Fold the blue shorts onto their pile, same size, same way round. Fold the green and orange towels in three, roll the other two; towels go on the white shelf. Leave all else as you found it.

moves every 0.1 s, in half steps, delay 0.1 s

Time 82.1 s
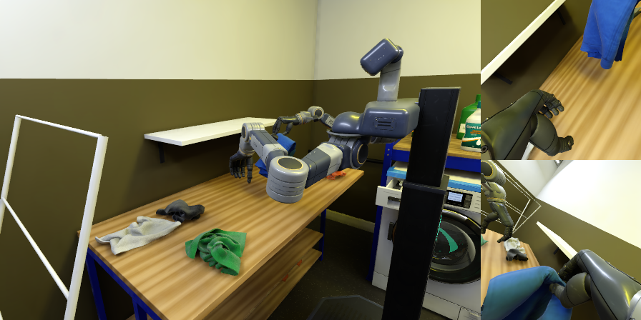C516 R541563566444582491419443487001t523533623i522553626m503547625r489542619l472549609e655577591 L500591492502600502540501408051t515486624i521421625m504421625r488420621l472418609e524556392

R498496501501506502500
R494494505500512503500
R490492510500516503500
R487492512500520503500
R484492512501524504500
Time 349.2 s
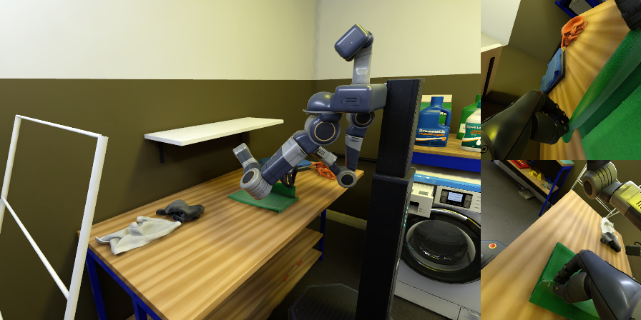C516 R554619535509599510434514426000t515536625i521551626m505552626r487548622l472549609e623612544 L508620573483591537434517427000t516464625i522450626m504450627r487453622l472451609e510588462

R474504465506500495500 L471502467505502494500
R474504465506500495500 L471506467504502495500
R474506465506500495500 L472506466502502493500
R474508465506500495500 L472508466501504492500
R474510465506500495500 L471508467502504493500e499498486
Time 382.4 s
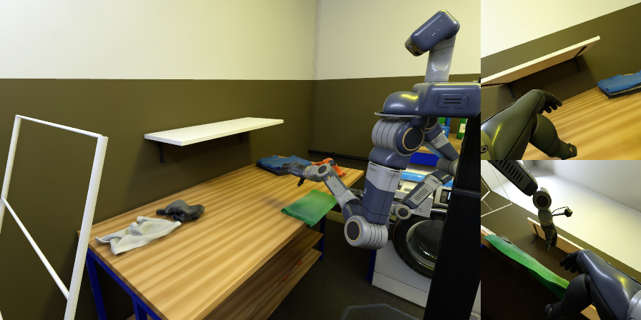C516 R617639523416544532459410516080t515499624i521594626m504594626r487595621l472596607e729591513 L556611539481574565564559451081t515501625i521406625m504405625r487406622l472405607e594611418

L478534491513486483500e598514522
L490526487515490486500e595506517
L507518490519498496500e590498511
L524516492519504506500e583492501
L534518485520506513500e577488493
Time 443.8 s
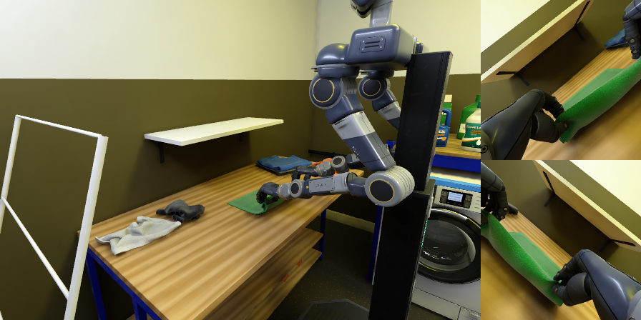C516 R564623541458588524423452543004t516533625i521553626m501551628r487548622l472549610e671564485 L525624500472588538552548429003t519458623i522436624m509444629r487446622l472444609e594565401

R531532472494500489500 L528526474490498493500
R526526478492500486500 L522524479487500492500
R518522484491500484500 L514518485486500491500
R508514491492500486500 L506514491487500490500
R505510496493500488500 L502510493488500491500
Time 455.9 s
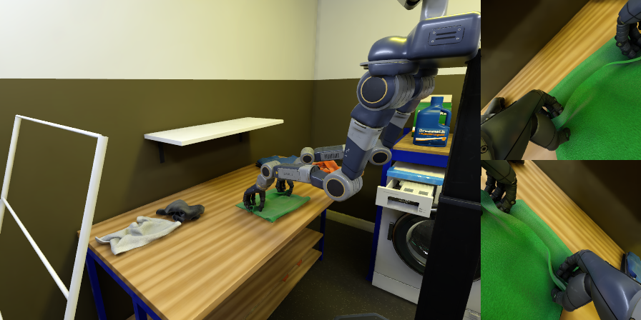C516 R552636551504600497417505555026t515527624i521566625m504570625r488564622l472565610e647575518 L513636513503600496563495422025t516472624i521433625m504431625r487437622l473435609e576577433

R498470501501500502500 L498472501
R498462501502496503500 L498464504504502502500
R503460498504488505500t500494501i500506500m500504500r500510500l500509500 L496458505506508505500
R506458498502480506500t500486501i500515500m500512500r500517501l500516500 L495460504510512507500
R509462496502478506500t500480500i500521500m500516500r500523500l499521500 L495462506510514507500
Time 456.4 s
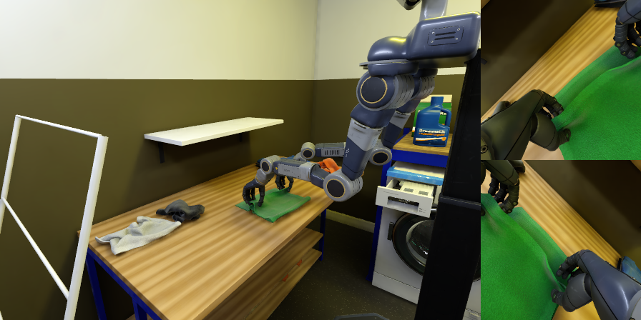C516 R551627551501600499413502550033t515523624i521570625m504572625r488569621l473571610e650576518 L512627514500600500560500420026t515473624i521434625m504432625r487438622l473436609e576577432

R511468494504480505500m500514500l500514499 L495468506509514506500t500509500i500490500m500492500r501491499l500488500
R511474494504484505500 L495472506508510504500t500518500i500482500m500485500r500477500l498480501
R509480496501490504500l501503499 L496480505505508504500t500519500i500480500m500482500l500480500
Rl500501500 L498490501502504503500i500488500r500487500
R503498498500498500500 Lr500493499
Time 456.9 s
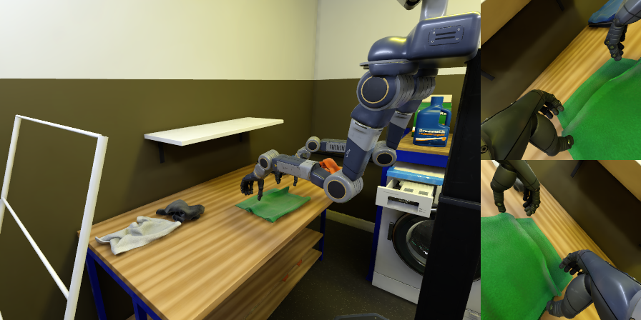C516 R553620550497600501407497536068t515505624i521589625m504588625r488589621l473589609e653576516 L510620516496600507551508414062t515491624i521414626m504415625r487416622l472415610e575577431

Rl500500501
hold
R500498497l500501500 Lr500499500l500499500
hold
Rl500502499 Ll500499500
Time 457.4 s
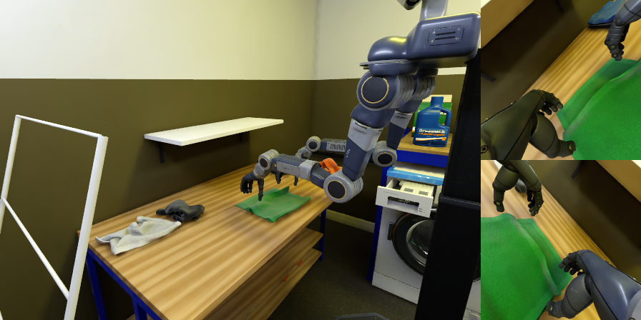C516 R553620550497600501407497536069t515505624i521589625m504588625r488589621l473589609e653576516 L510620516496600507551508414068t515495624i521412626m504412625r487411621l473412609e575577431

L503500498l500498499
hold
Rl500500501
Rl500499501 Ll500499500
Rt500503500i500499500m500499500r500499500l500499500 Lt500498500m500501500r500501500l500502501
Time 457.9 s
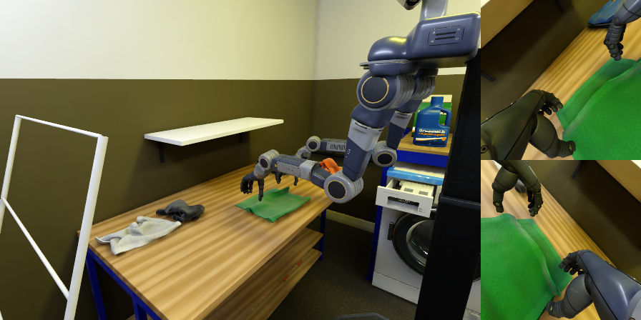C516 R553620550497600501407497536069t515505624i521589625m504588625r488589621l473591609e653576516 L511620516496600507551508414068t515495624i521412626m504412625r487411621l473410608e576577431

R496500505500502500500t500511500i500491500m500491500r500490500l500490500 L497498502t500490500i500508500m500509500r500510500l500510501
R489500516500504500500t500513500i500488500m500488500r500488500l500489500 L489498508499498498500t500488500i500511500m500512500r500512500l500512500
R483502527500508500500t500502500i500499500m501500500r500495500l500496500 L481502514498496497500t500499500i500506500m500506500r500506500l500505500
R477506537499510498500t500509500i500496500m500499500r500496500l500498500e474480539 L474506519496494498500t500492500i500503500r500504500l500502500
R471510539499512498500t500502500i500496500m500496500l500498500 L471510524496494498500t500497500i500504500m500503500r500503500l500502500
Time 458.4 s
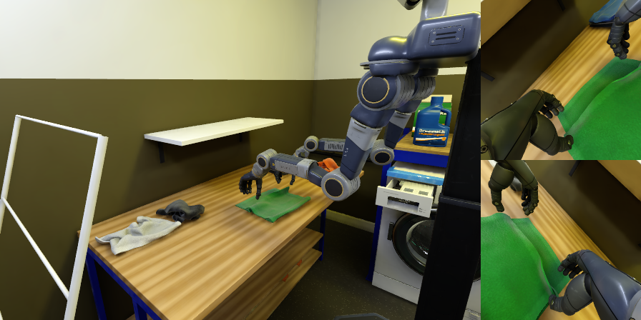C516 R550621555497600501408497540052t515514624i521581625m504581625r488579621l473581609e649574522 L507621519497600506553506415050t515487624i521421626m504422625r487421621l473420609e572575435

R473514540500514497500t500503500m500495500 L471516524496494498500t500496500
R475518536500516497500t500502500m500499500 L472520523496492498500t500493499i500506499
R475520531500516500500t501515498i500493499m500497499 L474520519496492498500t501480496i500511498m500505499
R477526529499516498500t500501500i500499500m500499500 L477524519495492496500t500501500i500499500m499500500
R479530528498516497500t499495500m500499500 L477530519495492496500
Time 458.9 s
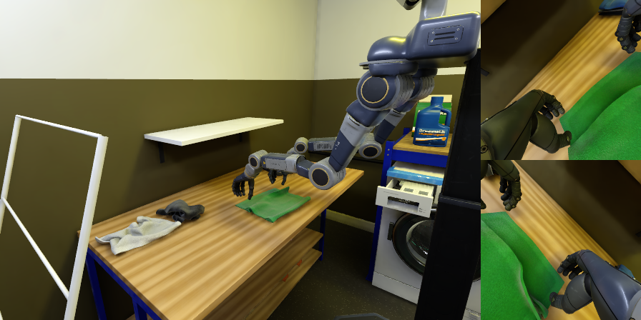C516 R543626565500600500415500552033t516526623i521572625m504576625r488576621l473578609e639568528 L499626525499600501559501419026t516470622i521431624m504427625r487424621l473423609e564569445

R483534520498516497500t499492501 L480534517495494496500t499511502m500498501
R488538511498516494500 L488538511495496496500
R494534505499512496500 L496534505496496498500
R498526501 L502526499
R504516499 L502514496
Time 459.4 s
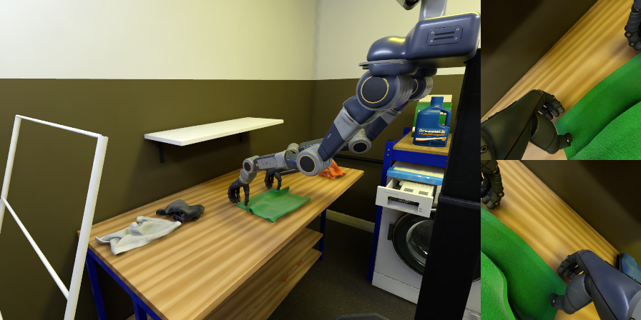C516 R539636570504600497422505563042t515518624i521575625m504576625r488576621l473578609e630564529 L495636529503600496563495422042t515481625i521425625m504425625r487424621l473423609e557562452

L504508495
R503506498 Li500499500m500499500
Ri500501500 Li500499500
R503506498t500501500i501500500 Lt500498500m499500500
Rt500505500i500496500m500495500r500495500l500495500 Lt500494500i500504501m500504501r500505500l499504500
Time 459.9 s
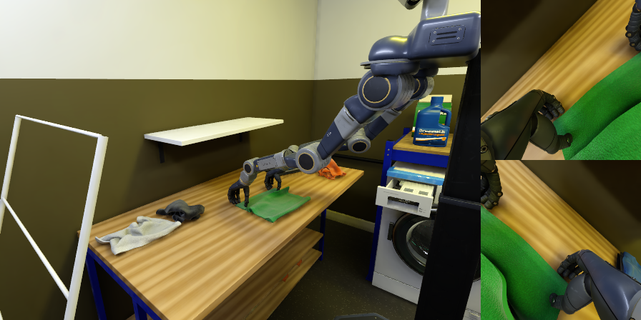C516 R539637570503600498422504563042t515518624i521574625m504576625r488576621l473578609e629564529 L495636529502600497563496422041t515482625i521426625m504426625r487424621l473423609e557561453

L504508495
Rt500505500i500495500m500495500r500495500l500495500 Lt500494500i500505500m500505500r500505500l500504500
Rt500505500i500495500m500495500r500495500l500495500 Lt500495500i500507500m500506500r500505500l500505500
Ri500495500m500495500l500495500 Lt500495500m500506500r500505500l500505500
Rt500505500i500495500m500495500r500496500l500495500 Lt500494500i500507500m500506500r500505500l500505500
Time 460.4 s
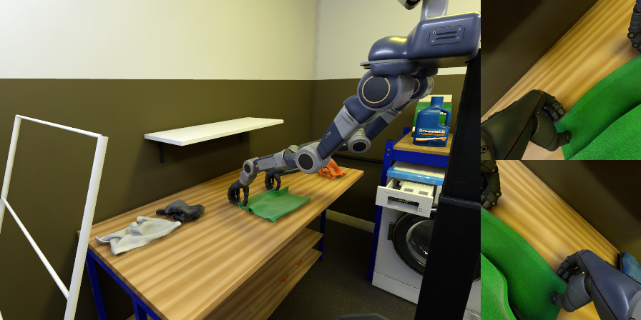C516 R539637570503600498423504563031t515523625i521570625m504567625r488568621l472570609e629564529 L495636529502600497563496422028t515475625i521431626m504434626r487433621l472430609e557561453

Rt500506500i500495500m500495500r500496500l500495500 Lt500494499i500508499m500506499r500505500l500505500
Ri500494500m500495500r500496500l500495500 Lt500494499i500508499m500506499r500505500l500505500
Rt501507500i500494500m500495500r500496500l500495500 Lt501494500i500507500m500505500r500505500l500506500
Rt501507500i500494500m500495500r500496500l500495500 Li500506500m500505500r500505500l500506500
Rt501505499i500494500m500495500r500496500l500495500 Lt501495500i500506500m500505500r500505500l500506500
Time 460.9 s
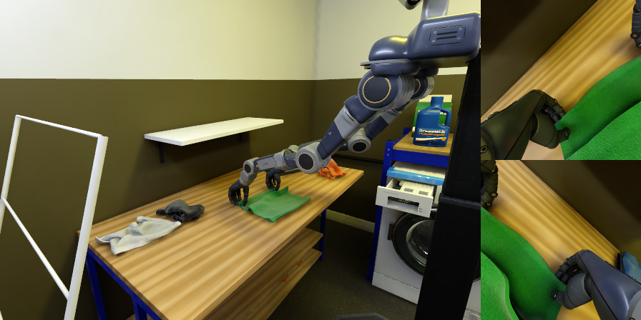C516 R539637570503600497423504563018t515527625i521561626m504560625r488562621l472562609e629564529 L495636529502600497563496422014t514470625i521441626m504442625r487441622l472439609e557561453

Rt500502499i500494500m500495500r500496500l500495500 Lt501493499i500507499m500505500r500505500l500506500
Ri500494500m500495500r500495500l500495500 Lt500498499i500507499m500505500r500505500l500506500
Ri500493500m500495500r500495500l500494500 Li500506499m500505500r500505500l500506500
Ri500493499m500495500r500495500l500494500 Li500506499m500506499r500505500l500506500
Ri500492498m500495500r500495500l501494500 Li500505499m500506500r500505500l500505500
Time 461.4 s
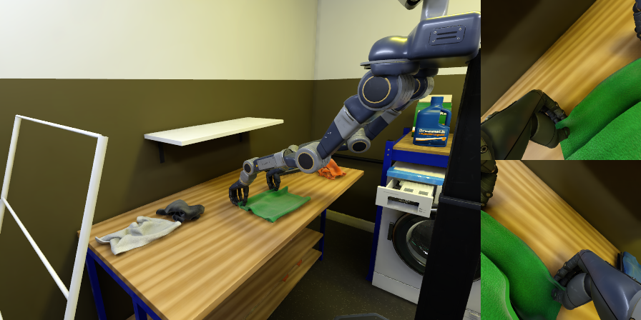C516 R539637570503600497423504563010t514527625i521552626m504552626r488555622l472553609e629564529 L495636529503600496563495422006t514470625i522448626m504450626r487448622l472448610e557561453

Rm500495500r500495500 Lt501492499i499503499m500502499r500505500
Rt502514497i499493497m500497498r500494500 Lt502480494i498509496m501504497
Rt503526492i498488495m500495496 Lt503470489i498514493m501507495
Rt504533488i498485493m501493495 Lt504468488i499516493m501508496
hold
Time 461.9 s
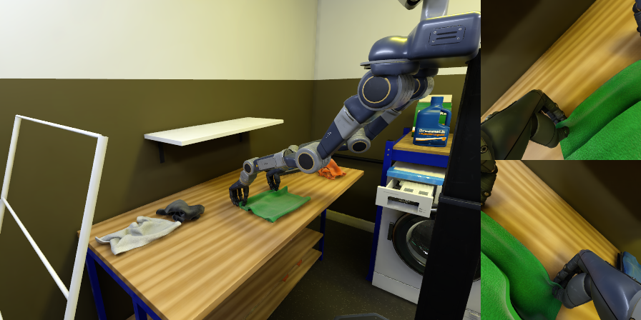C516 R539637570503600497423504563001t515533624i520549625m504549625r488547622l473549609e629564529 L496636529503600496563495422002t514467624i519449625m504451625r487453622l472451610e557561453

Ri499483492
Rm500492496 Li502517493m500509496
Rt503529488m500491496 Lt505469487
Ri497482492 Li501518492m501510495
Lt505468487
hold
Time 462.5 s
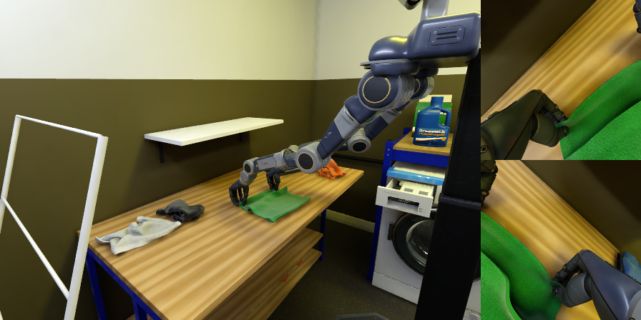C516 R539637570503600497423504563001t515533624i521549625m505549625r488547622l473549609e629564529 L495636529503600496563495422002t514467625i521450625m504451626r487453622l472451610e557561453

Rm500490495
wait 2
R503504498 L504506495
R503494498501498502500 L504496495503500500500
R500478497502498503500 L504480495505500504500
R500460497505496506500 L504460495506500505500
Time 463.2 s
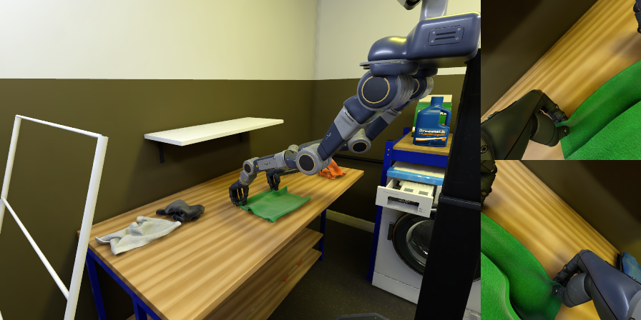C516 R539635570502600498422503563000t515533624i521549625m505548626r488547622l473549609e631565529 L495635529502600498563497422002t515467625i521450625m505451626r487453622l472451610e559563451

R502444499506496508500 L504444495508502507500
R502436499507494510500 L504436495510502507500
R499432498507494510500e523504508 L502432496510502507500
R498432501508494511500e520502510 L500432497510502507500
R498434501508494511500 L500434497510502507500
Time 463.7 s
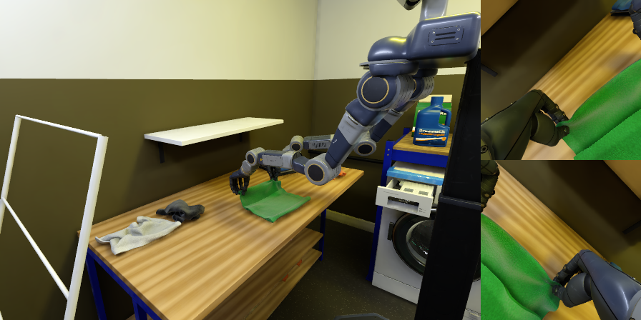C516 R538618571493600505419491558000t515534624i521549625m505548626r488547622l473549609e638567530 L495618529495600507562509422002t515467625i521450626m505451626r487453622l472451610e564569445

R498434501507492510500 L500434497510502507500
R500432503506492511500 L500432497510504510500
R498430501507494512500 L502432496510504510500
R498432501508494511500 L502432496510502507500
R500434503508494511500 L500432497510502507500
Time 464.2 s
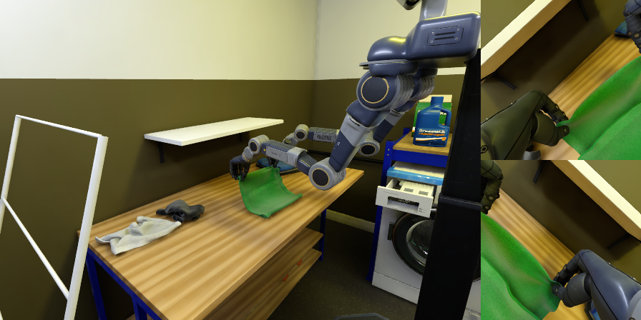C516 R537599572482598511417479552000t515534624i521549625m505549626r488547622l473549609e642568530 L495599529487598517558521422002t515467625i522450626m505451626r487453622l472451610e567571442

R500434503507494512500 L499434496510504507500
R498434501507494512500 L500434497512504509500
R498432501507494512500 L500434497512502509500
R498432501507496512500e504490515 L500434497513502508500
R498432501507496512500 L500432497513502508500
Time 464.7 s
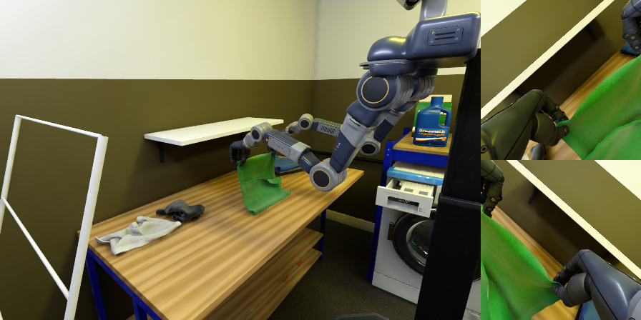C516 R535581573470594516418466546000t515534624i521549625m505549626r488547622l473549609e644567532 L495581529480594528554534423002t515467625i522450626m505451626r487453622l472451610e567572441

R497434500507496512500 L500432497512500509500
R498434501507496512500 L499432498512502509500
R498434501507496512500 L499434498512502509500
R498434501507498512500 L500434497512502509500e495494514
R500432500507498512500 L500434497513502508500e496492515
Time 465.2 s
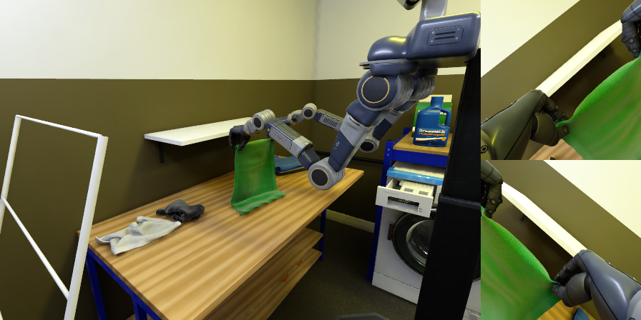C516 R534562574459589521421454541000t515534624i521549625m505549626r488547622l473549609e644565535 L494562529473588539550547427002t515467625i522450626m505451626r487453622l472451610e566571442

R500432500508496514500 L500432497513502508500
R500434500506496515500 L500432497512500509500
R500434500505498514500 L500434497510500507500
R498432501507500512500e493482520 L500434500510500507500
R499434498507500512500 L499434498512500509500
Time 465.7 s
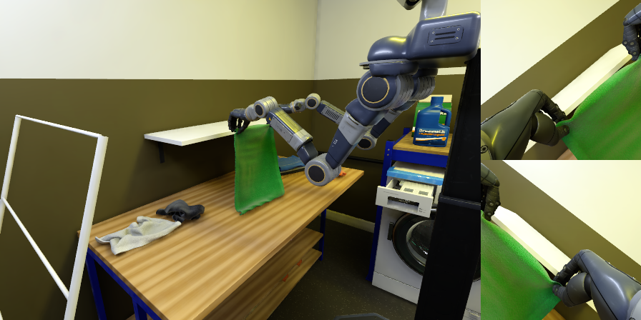C516 R533544575448581526427442536000t515534624i521550625m505549626r488547622l473549609e643561539 L493544529467581548546558432002t515467625i522450626m505451626r487453622l472451610e563568446

R500434500507500512500 L500432497513500508500
R500434500507500512500 L500434497513500508500
R500436497507500512500 L500438497512500509500
R500442497506500511500 L502444499510500507500
R502454499504500509500 L502454499509500506500
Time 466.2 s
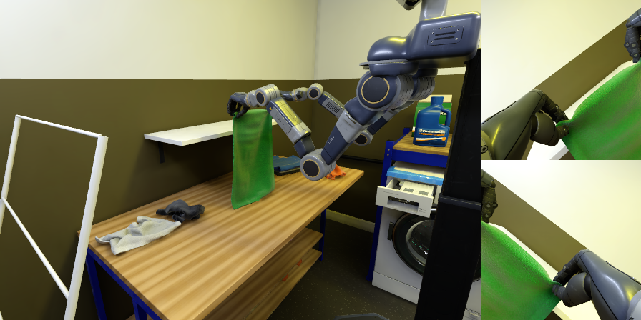C516 R532526575439573530434432532000t515534624i521550625m505549626r488547622l473549609e640557543 L493526530462573557541568439002t515466625i522450626m505451626r487453622l472451610e560565449

R502466499503500508500 L502466499505500504500
R502482499 L500482497
L500494497
hold
hold
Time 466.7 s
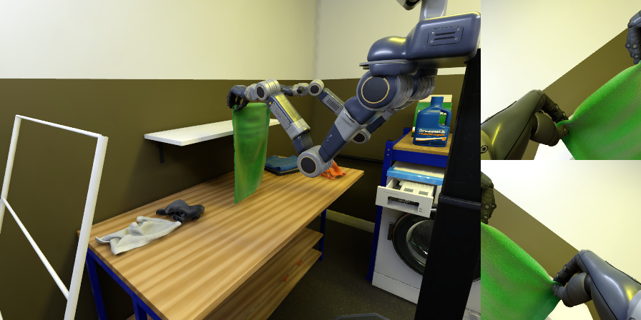C516 R532522575437571531436429531000t515534624i521550625m505549626r488547622l473549609e639556544 L493522530461571558540570441002t515466625i522450626m505450626r487453622l472451610e559563451

hold
hold
R502498496
R504496495
hold
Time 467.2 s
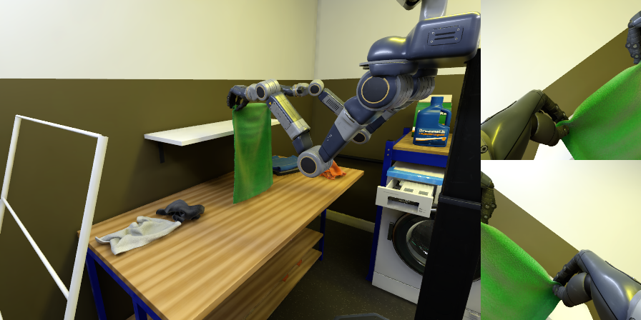C516 R532522575437571531436430531000t515534624i521550625m505549626r488547622l473549609e639556544 L493522530461571558540570441002t515466625i522450626m505450626r487453622l472451610e559563451

R502498496
hold
hold
hold
hold
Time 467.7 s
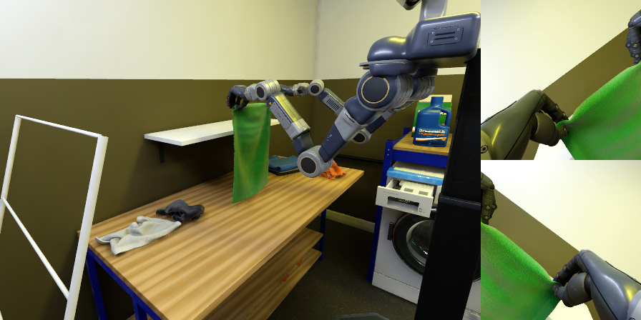C516 R532522575437571531436430531000t515534624i521550625m505549626r488547622l473549609e639556544 L493522530461571558540570441002t515466625i522450626m505450626r487453622l472451610e559563451

hold
hold
hold
hold
hold
